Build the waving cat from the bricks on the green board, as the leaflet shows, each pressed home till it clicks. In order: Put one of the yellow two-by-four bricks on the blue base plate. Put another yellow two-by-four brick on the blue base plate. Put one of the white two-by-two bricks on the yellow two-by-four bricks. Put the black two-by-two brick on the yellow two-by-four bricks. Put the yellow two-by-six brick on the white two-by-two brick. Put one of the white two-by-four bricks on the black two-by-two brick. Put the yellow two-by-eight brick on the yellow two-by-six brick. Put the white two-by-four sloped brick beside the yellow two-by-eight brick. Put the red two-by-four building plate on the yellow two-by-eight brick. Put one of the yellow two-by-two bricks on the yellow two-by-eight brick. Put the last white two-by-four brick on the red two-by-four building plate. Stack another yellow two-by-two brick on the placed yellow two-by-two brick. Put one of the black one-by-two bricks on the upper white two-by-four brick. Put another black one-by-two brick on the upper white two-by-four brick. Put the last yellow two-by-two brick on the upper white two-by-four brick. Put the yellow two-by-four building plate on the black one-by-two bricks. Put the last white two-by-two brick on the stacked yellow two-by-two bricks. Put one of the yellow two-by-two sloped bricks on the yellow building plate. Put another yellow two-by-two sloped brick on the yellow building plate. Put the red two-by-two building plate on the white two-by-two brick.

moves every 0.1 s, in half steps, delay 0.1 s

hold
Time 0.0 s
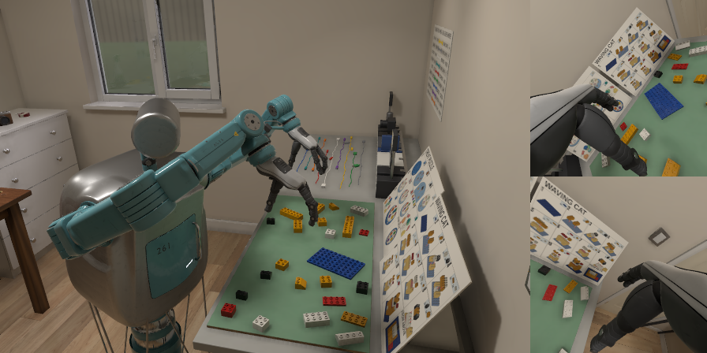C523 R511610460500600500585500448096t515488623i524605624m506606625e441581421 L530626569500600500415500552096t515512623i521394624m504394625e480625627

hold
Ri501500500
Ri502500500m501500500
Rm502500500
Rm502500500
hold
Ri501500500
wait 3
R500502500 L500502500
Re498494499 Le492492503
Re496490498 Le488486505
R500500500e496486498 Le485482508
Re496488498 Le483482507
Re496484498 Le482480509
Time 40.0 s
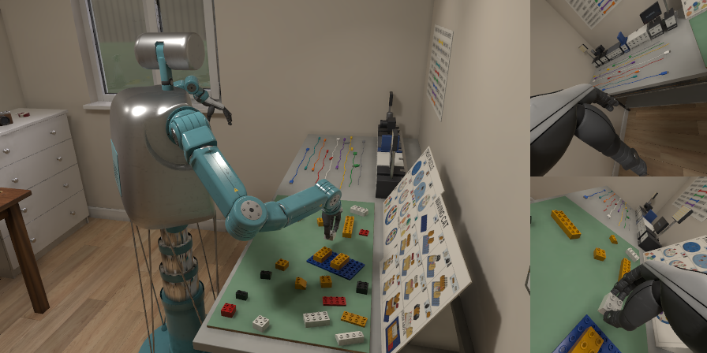C523 R548675541495600505554499584025t514524624i524564626m507566625e481622477 L441626716500600500410500457096t515512623i521394624m504394625e349594696

R482488396505522509500
R487500422503516508500
R492512452500510504500
R497526479
R499532493
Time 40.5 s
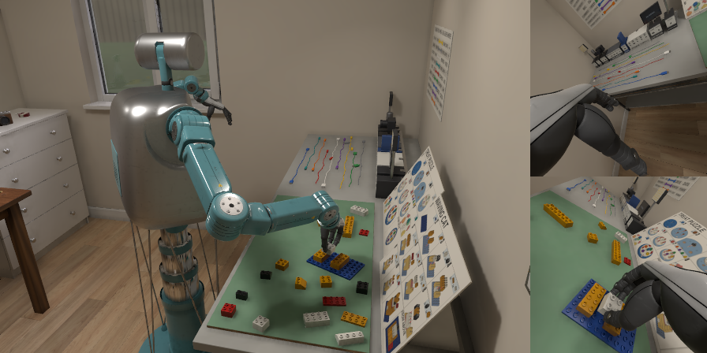C523 R545675524491599508564499576025t514524624i524564626m507566625e474616468 L441626716500600500410500457096t515512623i521394624m504394625e349594696

R500522500
R500508500
hold
hold
hold
R501500503501506503500
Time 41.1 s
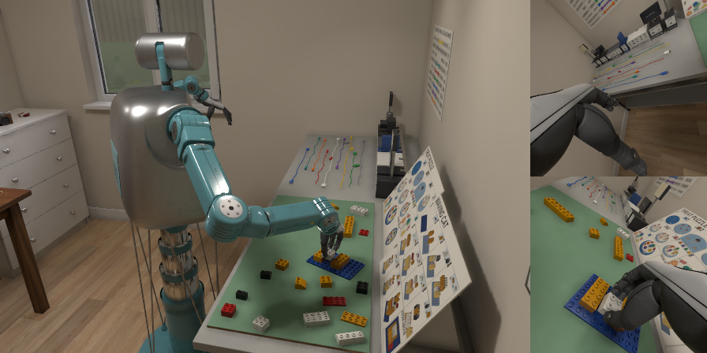C523 R545679524491599508564500576025t514524624i524564626m507566625e473618469 L441626716500600500410500457096t515512623i521394624m504394625e349594696

R503498504501510503500
R503500504500510500500
R501502503500508500500
R499506502
R500508500
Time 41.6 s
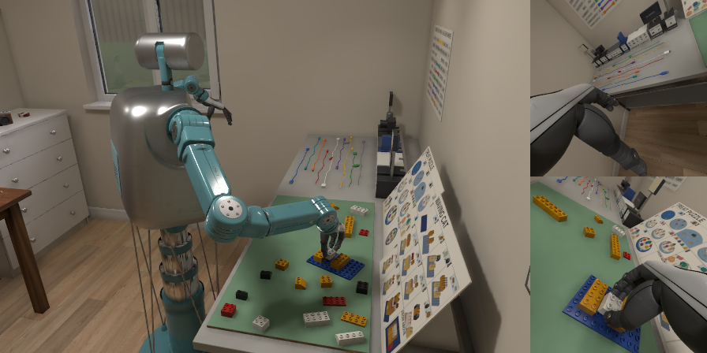C523 R546679525491599509570500572025t514524624i524564626m507566625e473618469 L441626716500600500410500457096t515512623i521394624m504394625e349594696

R502508501
R502508501
R501506498
R502502496
hold
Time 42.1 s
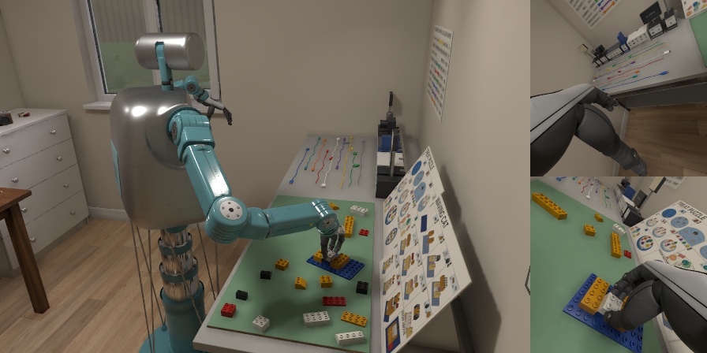C523 R546681525490599509570500572025t514524624i524564626m507566625e473620470 L441626716500600500410500457096t515512623i521394624m504394625e349594696

R503500499
R500504500497500496500
R497508501495500493500
R494514504490500488500
R494516504486500487500
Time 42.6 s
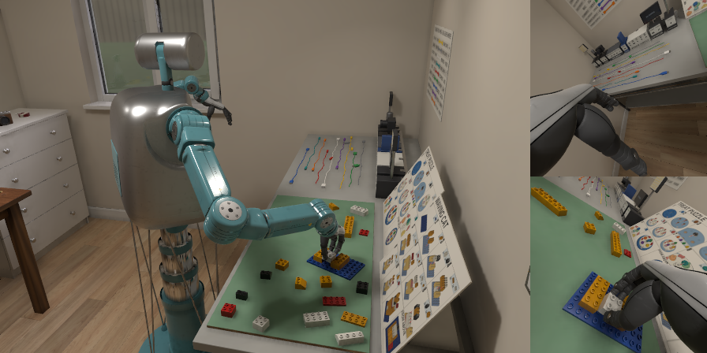C523 R546682524494600506570500572025t514524624i524564626m507566625e472620470 L441626716500600500410500457096t515512623i521394624m504394625e349594696

R496514505492500489500
R498512504
R499514502t505529490i498484495m499488495
R500514500
R500520500
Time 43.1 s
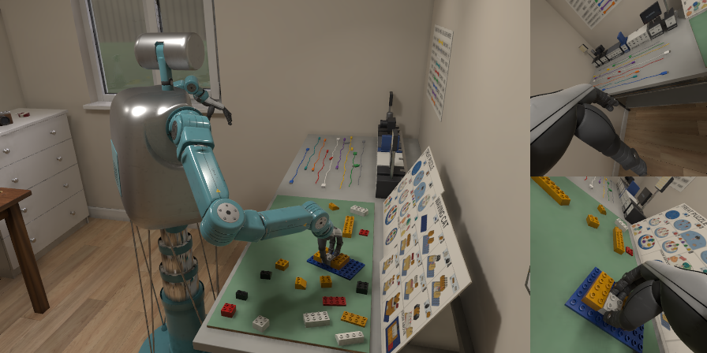C523 R545685525500600501570499572025t515524624i525564626m507565625e470621470 L441626716500600500410500457096t515512623i521394624m504394625e349594696

R498524499499500502500
R498520499
hold
R498512499
R498506499t503529491
R498504499
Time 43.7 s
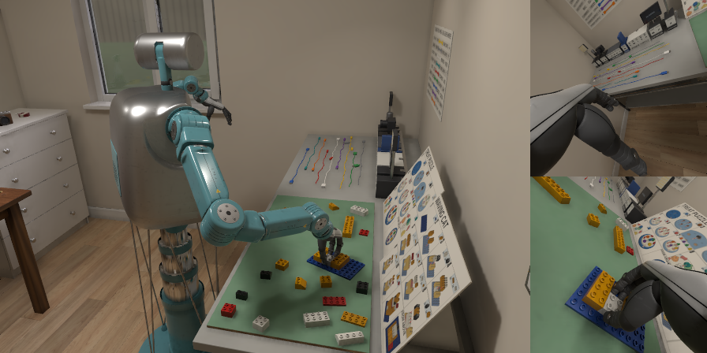C523 R546686525500600501570499572025t515524624i525563626m507565625e470621470 L441626716500600500410500457096t515512623i521394624m504394625e349594696

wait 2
R498502499t502515497i498492498m500494498
Rt501500500i500499500m500499500
R498500499t500499500i500501500m500501500
Rt500499500i500501500m500501500
Rt500498500i500502500m500502500
R500498500t500498500i500502500m500503500
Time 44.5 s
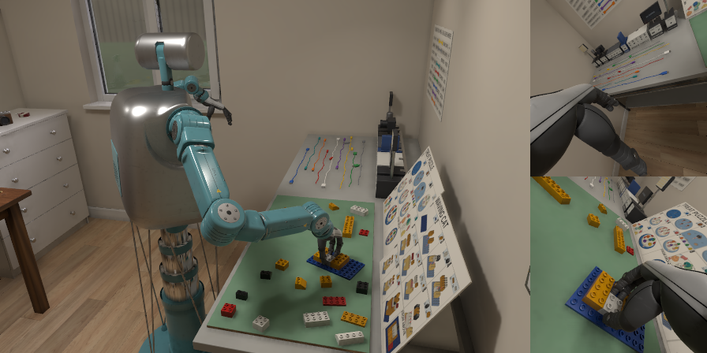C523 R545685525500600501570500572030t514522625i525566626m507567625e470621470 L441626716500600500410500457096t515512623i521394624m504394625e349594696

R500486500t500495500i500510499m500507500
R500472500t501498500i499509499m499508500
R504472495500504500500t501500500i499505499m500505500
R509482486500512500500t501501500i499501500
R516488472500526500500t500498500i500503500m500502500
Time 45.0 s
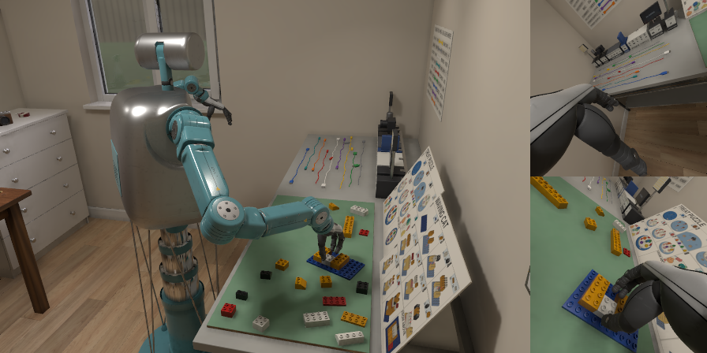C523 R546681524500600501571500570041t515519624i524575625m506575625e471619469 L441626716500600500410500457096t515512623i521394624m504394625e349594696

R523492458500540500500i500503500
R532492444500554500500
R536494435497562501500
R539494430497566501500
R540494431498568499500
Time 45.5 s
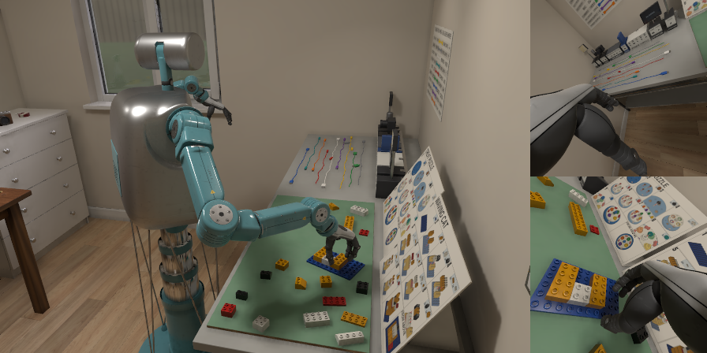C523 R553679511499600501594500534045t515517625i524577625m506577625e467621469 L441626716500600500410500457096t515512623i521394624m504394625e349594696

R539494432498566499500
R536496435498564499500
R532498444498554499500
R525500457498542499500
R518504468500530500500
